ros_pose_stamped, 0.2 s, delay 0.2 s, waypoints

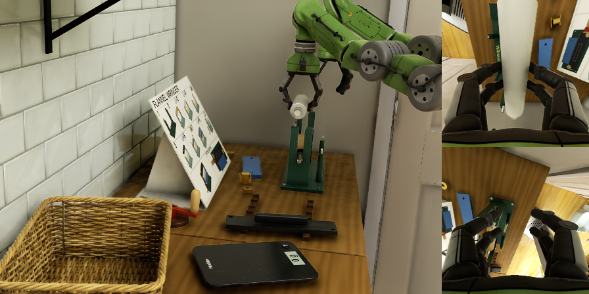R 667 -194 1140, 0 0 -100, -69 -72 0, 52, tips 18 -34 146, 18 34 146, -18 34 146, -18 -34 146. L 646 5 1117, 0 1 -100, 87 49 0, 37, tips 18 26 146, 18 -27 145, -18 -27 146, -18 26 146. Base. Camera -243 1455 1442, 61 -75 -26, -77 -64 5
right_pose: {position: {x: 0.6669, y: -0.1943, z: 1.1402}, orientation: {x: 0.928, y: -0.372, z: 0.002, w: 0.001}}
right_gripper: {position: 0.0524}
right_thumb: {thumb_x: 0.0185, thumb_y: -0.0342, thumb_z: 0.1459}
right_index: {index_x: 0.0184, index_y: 0.0342, index_z: 0.1462}
right_middle: {middle_x: -0.0184, middle_y: 0.0344, middle_z: 0.1463}
right_ring: {ring_x: -0.0184, ring_y: -0.0339, ring_z: 0.1461}
left_pose: {position: {x: 0.6464, y: 0.0048, z: 1.1174}, orientation: {x: -0.505, y: -0.863, z: -0.002, w: 0.002}}
left_gripper: {position: 0.0367}
left_thumb: {thumb_x: 0.0184, thumb_y: 0.0262, thumb_z: 0.1456}
left_index: {index_x: 0.0184, index_y: -0.0265, index_z: 0.1454}
left_middle: {middle_x: -0.0184, middle_y: -0.0266, middle_z: 0.1457}
left_ring: {ring_x: -0.0184, ring_y: 0.0265, ring_z: 0.1457}
base: {forward: 0.0000, left: 0.0000, turn_left: 0.000}

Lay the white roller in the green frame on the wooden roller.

right_pose: {position: {x: 0.6670, y: -0.1946, z: 1.1407}, orientation: {x: 0.928, y: -0.373, z: 0.006, w: -0.001}}
right_gripper: {position: 0.0526}
right_thumb: {thumb_x: 0.0185, thumb_y: -0.0344, thumb_z: 0.1459}
right_index: {index_x: 0.0184, index_y: 0.0340, index_z: 0.1462}
right_middle: {middle_x: -0.0184, middle_y: 0.0342, middle_z: 0.1463}
right_ring: {ring_x: -0.0184, ring_y: -0.0342, ring_z: 0.1462}
left_pose: {position: {x: 0.6426, y: -0.0163, z: 1.1016}, orientation: {x: -0.509, y: -0.861, z: 0.000, w: -0.001}}
left_gripper: {position: 0.0222}
left_thumb: {thumb_x: 0.0184, thumb_y: -0.0005, thumb_z: 0.1353}
left_index: {index_x: 0.0184, index_y: 0.0111, index_z: 0.1284}
left_middle: {middle_x: -0.0184, middle_y: 0.0111, middle_z: 0.1284}
left_ring: {ring_x: -0.0184, ring_y: -0.0106, ring_z: 0.1283}
base: {forward: 0.0000, left: -0.0001, turn_left: 0.000}
